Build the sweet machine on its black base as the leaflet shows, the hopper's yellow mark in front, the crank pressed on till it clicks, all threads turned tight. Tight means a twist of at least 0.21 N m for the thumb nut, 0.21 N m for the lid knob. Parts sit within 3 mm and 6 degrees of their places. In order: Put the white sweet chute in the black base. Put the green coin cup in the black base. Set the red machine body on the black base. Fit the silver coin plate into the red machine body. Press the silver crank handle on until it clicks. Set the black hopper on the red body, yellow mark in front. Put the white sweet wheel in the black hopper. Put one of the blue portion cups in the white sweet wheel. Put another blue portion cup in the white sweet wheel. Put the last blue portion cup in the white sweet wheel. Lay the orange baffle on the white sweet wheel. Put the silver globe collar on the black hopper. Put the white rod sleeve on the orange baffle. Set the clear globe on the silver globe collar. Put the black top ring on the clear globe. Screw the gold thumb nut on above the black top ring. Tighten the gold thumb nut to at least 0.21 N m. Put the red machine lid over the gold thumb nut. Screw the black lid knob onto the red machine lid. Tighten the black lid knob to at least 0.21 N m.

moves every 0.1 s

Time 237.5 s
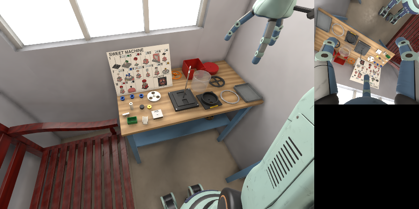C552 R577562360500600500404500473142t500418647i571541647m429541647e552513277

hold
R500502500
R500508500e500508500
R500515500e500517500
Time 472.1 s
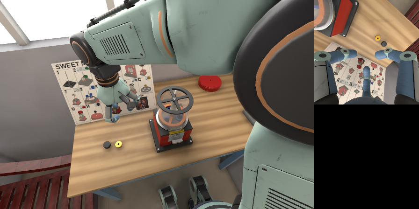C552 R466606324502600499404502473046t500467635i526515632m474515633e529516274

R488532490t500496503i500499500m501500500
R489532491t500500498i501500501
R490532491500499501500t500503495i502501501
R491532491t500503497i497499499m504498499
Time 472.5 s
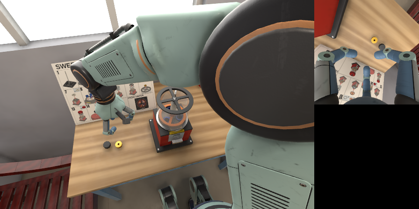C552 R460622320501600499404501473043t500469634i525514632m475515633e524519276

R492533491501500501500t500505498i492496496m508495496
R493533492t500502499i498499499m502499499
R494534492t500501499i503502501m497502501
R494534492t500499500m495503502
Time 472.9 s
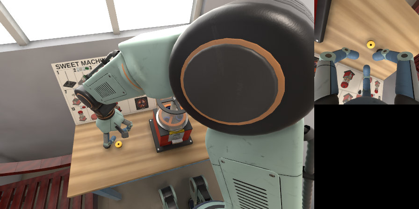C552 R457637316501600500404501473036t500472632i521512631m478513631e517523279

R495531492
R497525494500500501500
R498517496
R499508498
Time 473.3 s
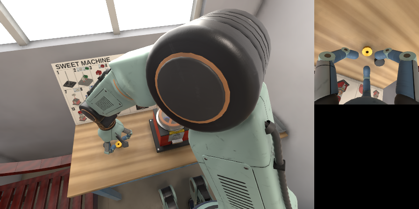C552 R455648313500600500404500473041t500471633i525514632m475514632e512526282

hold
hold
hold
hold
R500508500
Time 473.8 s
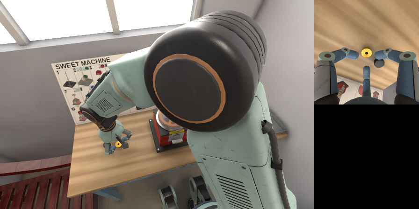C552 R455648313500600500404500473041t500471633i525515632m475515632e512526282

R500515500
R500517500
R500515500
R501512500
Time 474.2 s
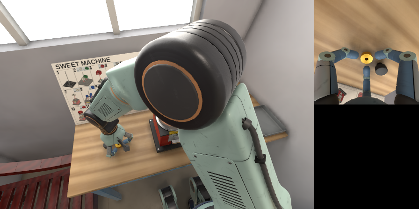C552 R455656313500600500404500473041t500471633i525515632m475515632e509529284

R500508500501500500500
R500504500
hold
hold
Rt500507500i496498500m504497500
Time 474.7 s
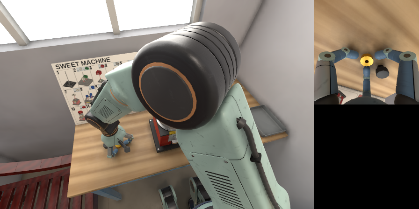C552 R455657313500600501404500473041t500471633i525514632m475514632e508530285

hold
hold
Rt500503500i496498500m504498500
Rt500502500i496498500m504498500
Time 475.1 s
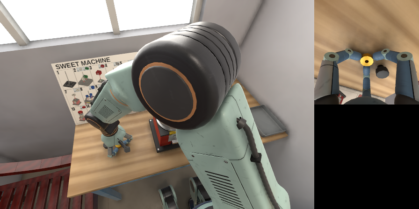C552 R455657313500600501404500473029t500478633i520512632m480511632e508530285

Rt500502500i496498500m504498500
Rt500503500i496497500m504498500
Rt500499500i500499500m501500500
Rt500501498i497498498m503498498
Rt500503497i494497496m506497496
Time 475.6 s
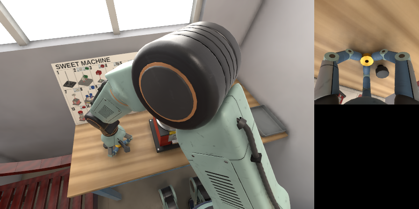C552 R455657313500600501404500473026t500479633i518511633m482510633e508530285

Rt500505497i493496496m507496496
Rt500504498
hold
hold
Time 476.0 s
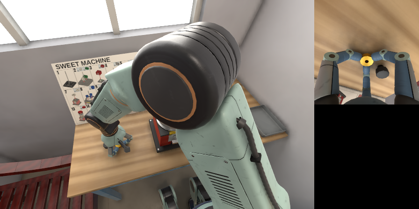C552 R455657313500600501404500473024t500480632i518510632m483509632e508530285

R501489500500498500500
R504477501500495500500
R509466502500490500500
R514460503500485500500
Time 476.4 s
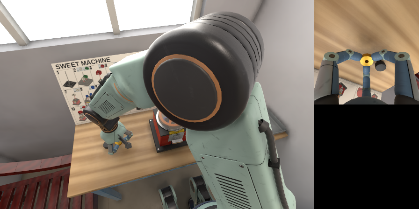C552 R457648314500600501406500465024t500480632i518510632m483509632e513526282

R516458503500482500500
R517458503500481499500
R518458504499481499500
R519458505499482499500
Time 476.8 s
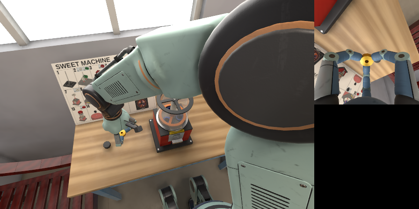C552 R465630315500600501420500441024t500480632i518510632m483509632e525518275

R520459505500482500500
R521459504500481500500
R522461505500481499500
R522462506500481499500
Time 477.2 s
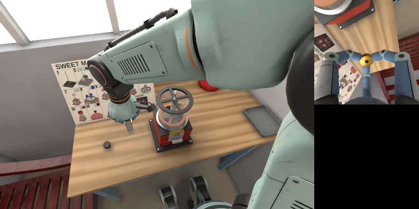C552 R473614317499600501436500423024t500480632i518510632m483509632e537513268

R523462507500482499500
R525463507500482499500
R527465508500481499500
R528467508500481499500
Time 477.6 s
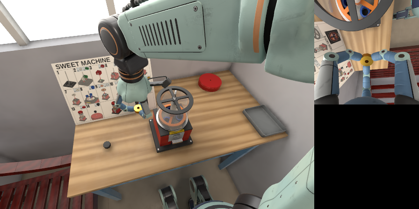C552 R485596321500600501464501407024t500480632i518510632m483509632e545510261

R530469509500482499500
R532471509500482500500
R534475510500481500500
R535479512500481499500
